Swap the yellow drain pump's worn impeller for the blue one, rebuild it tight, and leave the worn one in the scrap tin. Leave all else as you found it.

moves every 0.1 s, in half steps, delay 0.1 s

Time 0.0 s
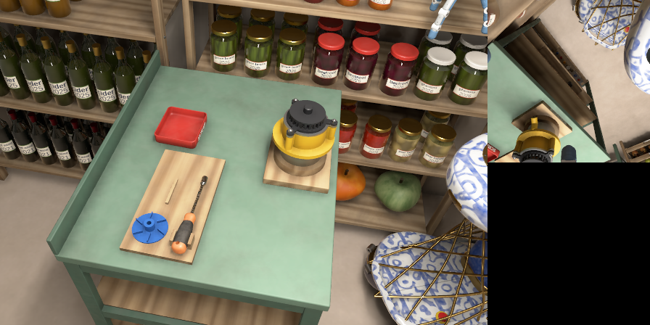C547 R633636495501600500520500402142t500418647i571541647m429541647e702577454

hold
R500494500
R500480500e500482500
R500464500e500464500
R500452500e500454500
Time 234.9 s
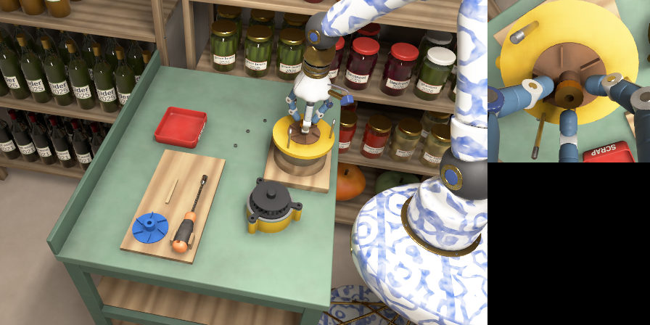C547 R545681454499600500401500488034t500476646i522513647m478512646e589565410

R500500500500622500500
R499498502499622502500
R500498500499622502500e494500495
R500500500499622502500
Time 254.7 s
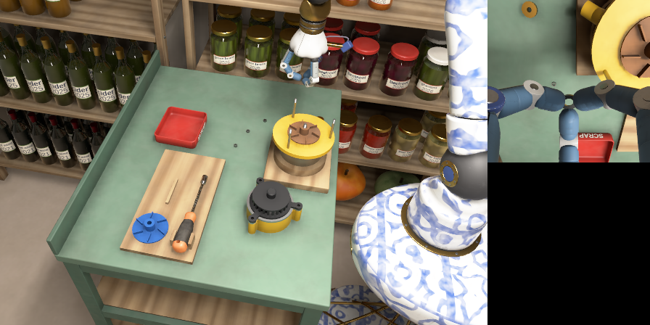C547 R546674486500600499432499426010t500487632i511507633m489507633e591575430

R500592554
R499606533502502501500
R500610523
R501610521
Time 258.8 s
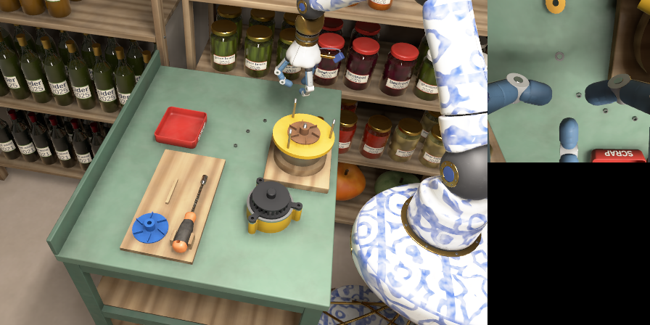C547 R546682493500600500432500427033t500475633i521512633m479512633e589580435

R498422426498498499500
R498456401
R498484385498498499500
R497498379498496499500
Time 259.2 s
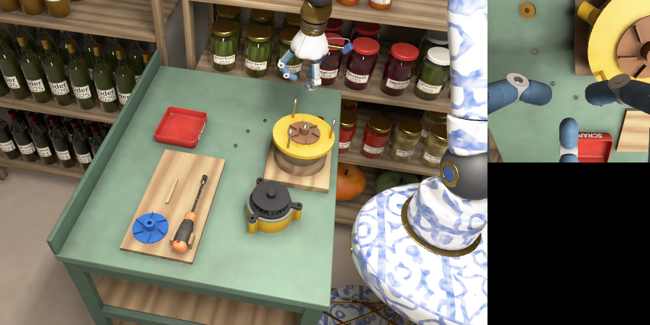C547 R545671474500600501432500426033t500475633i521512633m479512633e592568420

R499512391
R499530409
R498540439497498500500
R500538469e499504507
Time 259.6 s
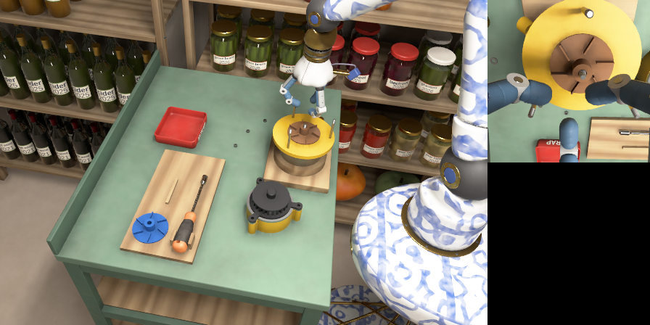C547 R545676455500600501434500425033t500475633i521512633m479512633e593564410

R500526490e500506516
R501512498
hold
R500500500
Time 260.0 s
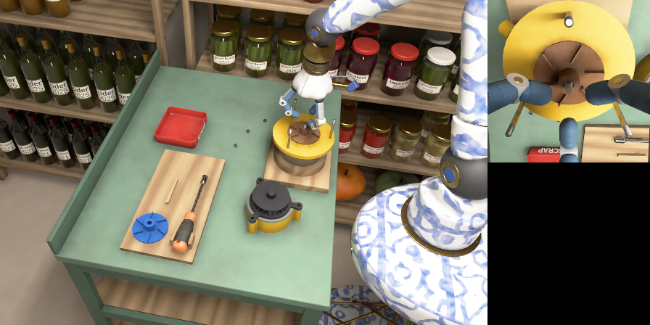C547 R545679453500600500434500425033t500475633i521512633m479512633e593565412

hold
R500506500
R500516500
R500528500
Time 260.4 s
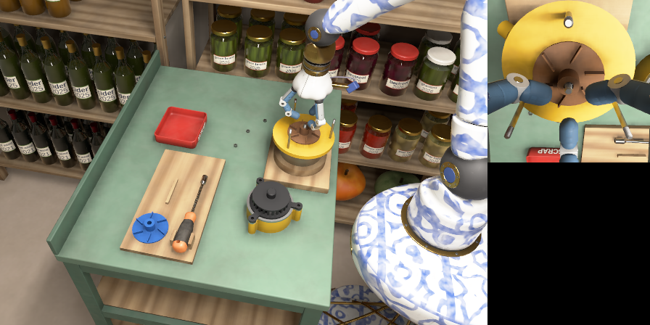C547 R545681453500600500434500425033t500475633i521512633m479512633e592565413

R499538502
R497536500502502501500
R500526500
R501514498
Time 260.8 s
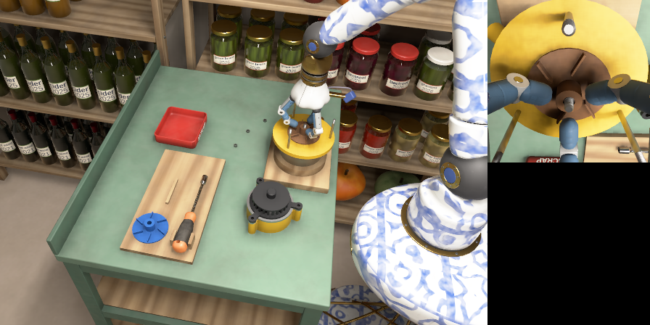C547 R545688454500600500433500425033t500475633i521512633m479512633e590567417

hold
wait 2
Rt500506500i495498500m505497500
hold
Ri495497500
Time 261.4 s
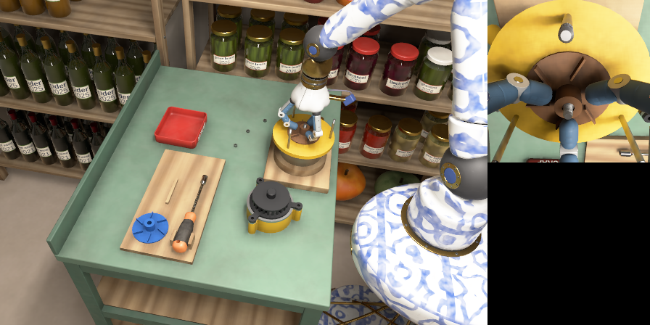C547 R545688453500600500433500425029t500478633i519511633m480511633e590568417

Rt500503500i496497500m505497500
Rt500503500i496497500m505497500
Rt500503500i498499500m502499500
Rt500500498i497498497m503498497
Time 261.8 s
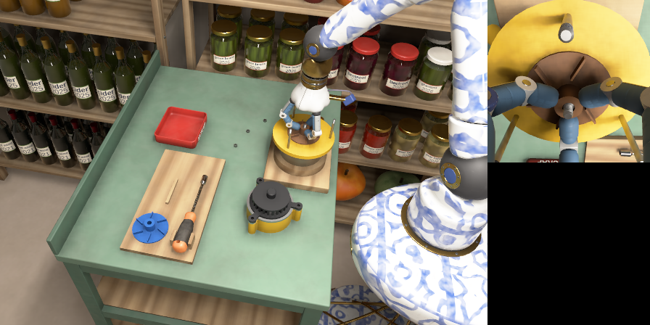C547 R545688453500600500433500425020t500482633i516509634m485509634e590568417

Rt500503497i493496495m506496495
Rt500505496i490495493m509495493
Ri491496494
Ri492496495m508496495
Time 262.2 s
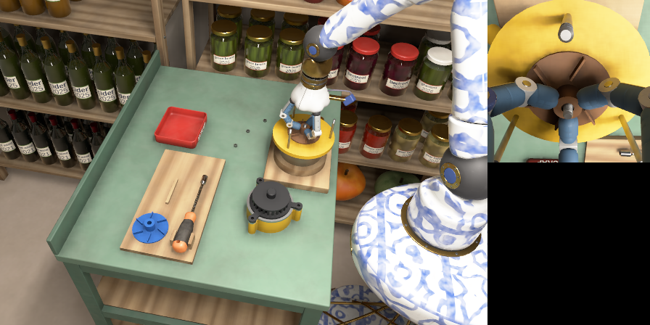C547 R545688453500600500433500425018t500482632i514508632m485508632e590568417

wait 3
R500494500
R500488500
R500478500
R500468500
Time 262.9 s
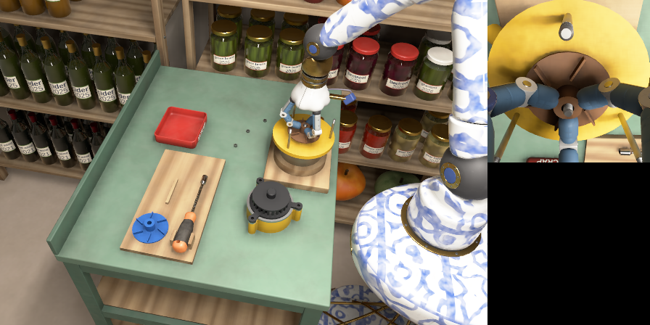C547 R545687453500600500433500425018t500482632i514508632m485508632e591567416

R500464500
R500462500
R499462502
R499458502
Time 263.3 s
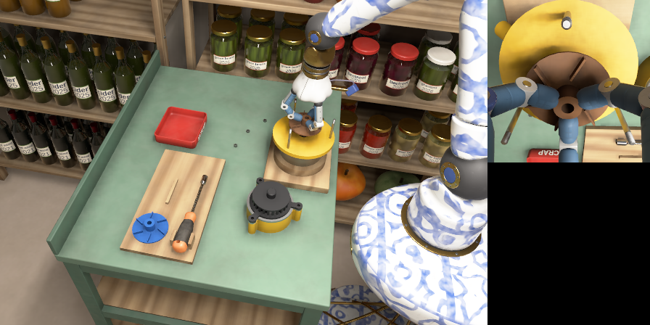C547 R545679453500600500433500425018t500482632i514508632m485508632e593564411

R494434501
R485414506500502500500
R456422516500506503500
R426446528503510505500
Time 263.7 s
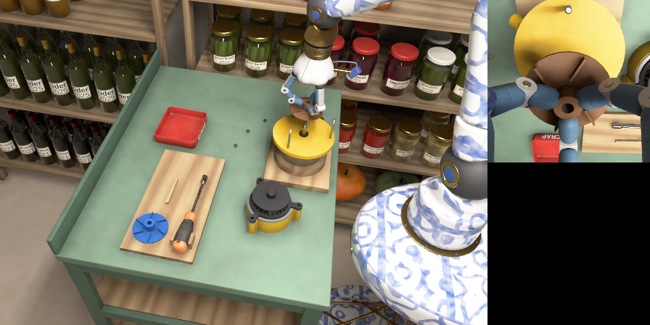C547 R543664454499600501433500426018t500482632i514508632m485508632e594562406

R404472536505514507500
R399490536504516508500
R396500536504516508500
R396502539505516509500i492495495m507496496
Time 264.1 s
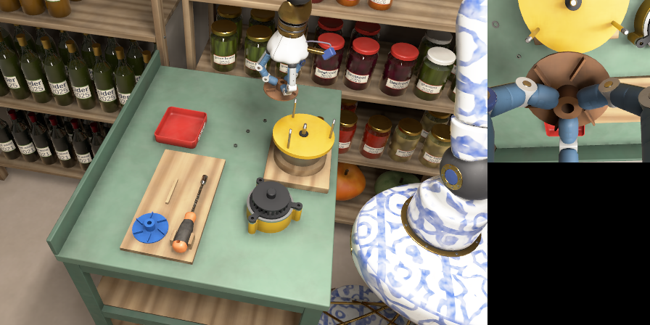C547 R523659462495600504425499433018t500482632i514508632m485508632e585568415

R396500536505516509500
R396500536504516511500
R396502539504516511500
R396502539506516512500
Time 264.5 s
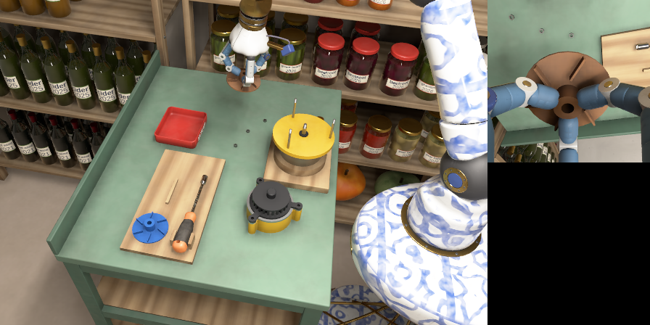C547 R501659470490599507418496442018t500482632i514508632m485508632e572578423

R394502538507516511500
R397504538505514509500
R404526536504514511500
R415552532504512511500
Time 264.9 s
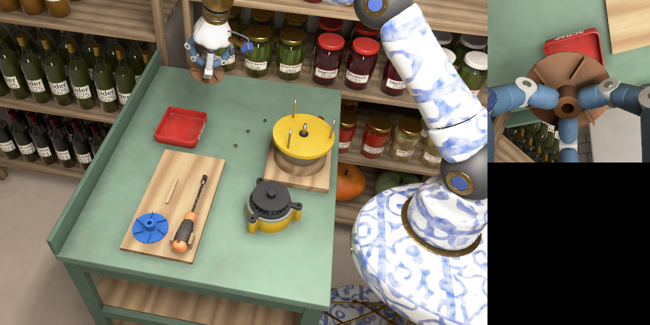C547 R479660478485598511413492451018t500482632i514508632m485508632e556594428

R440582523504508508500
R463604517502506504500
R478612511502504504500
R481612508
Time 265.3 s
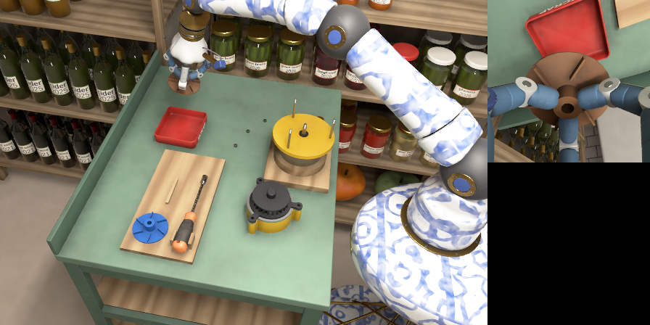C547 R468678482482598513411489457018t500482632i514508632m485508632e547609431

R484604507503502503500
R487590507t500505497i493494494
R492562504500502503500
R493538502
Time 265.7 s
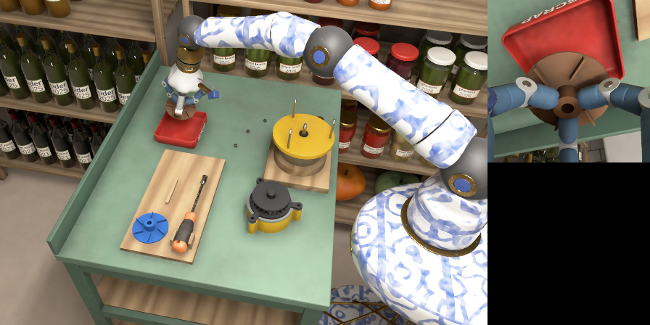C547 R464698483481597514410489457018t500482632i515508632m485508632e544620432

R497516500t500504497i494495495m505497497
R500506500t500503498i495496497m504498498
hold
Ri495497497
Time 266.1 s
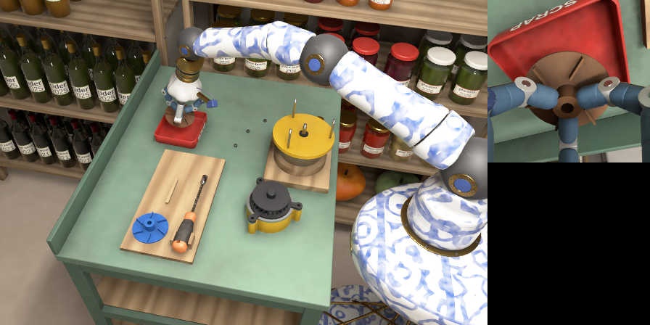C547 R464701483480597514410488458019t500481632i515507632m486508632e543621432

R500500500
R500506500
R502514501
R502524501
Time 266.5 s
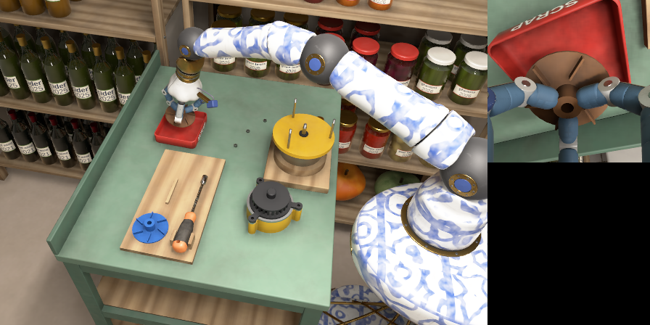C547 R464702483480597514410488458019t500481632i515507632m485508632e543622433

R503530500
R501532498
R500530500
R500522500
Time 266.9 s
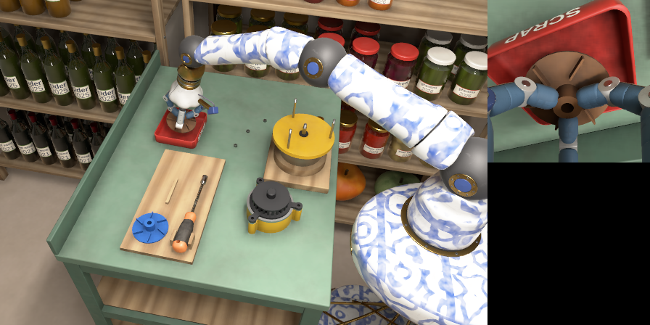C547 R464709483480597514410488458019t500481632i515507632m485508632e543625433

R500512500
Rm503497498
R500500500
hold
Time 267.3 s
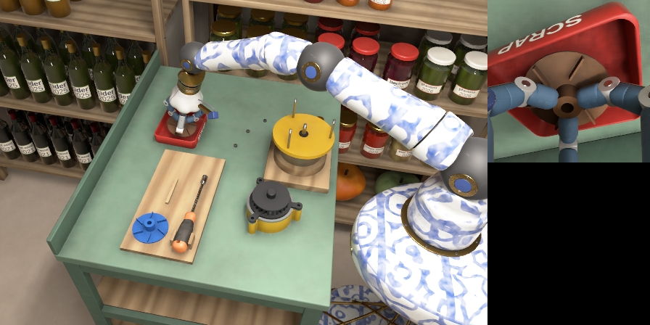C547 R464711483480597514410488458019t500481632i515507632m485508632e542626433

hold
R502502501
R502508501
R500510500
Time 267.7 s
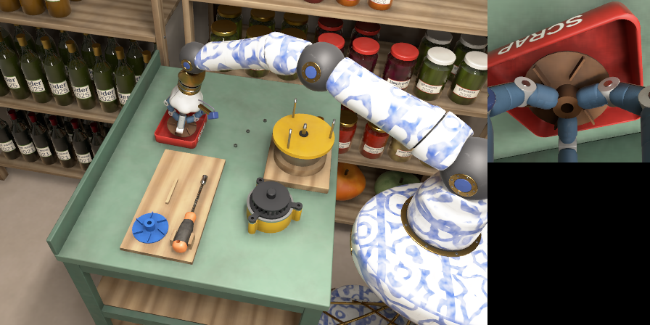C547 R464712483480597514410488458019t500481632i515507632m485507632e542627433

R500510500
R500510500
R500510500
hold
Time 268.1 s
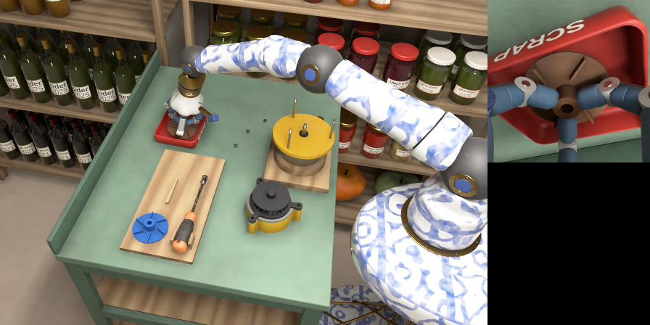C547 R464714483480597514410488458019t500481631i515508632m484508633e542628433

hold
Rt500504498i495496496m507496496
Rt500505498i494495496m508496495
Rt500503499i496497498m505497497
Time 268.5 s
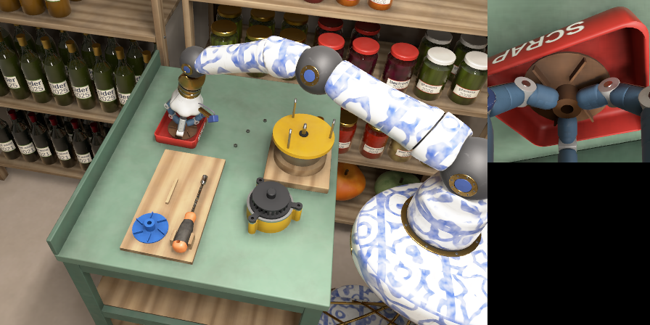C547 R464714483480597514410488458019t500481631i515508631m484508633e542628433

R500504500t500501500i499499500m501500500
Rt500499500i501500500m499500500
R500504500t500498500i501501500m498501500
R500504500t500497500i502501500m498501499
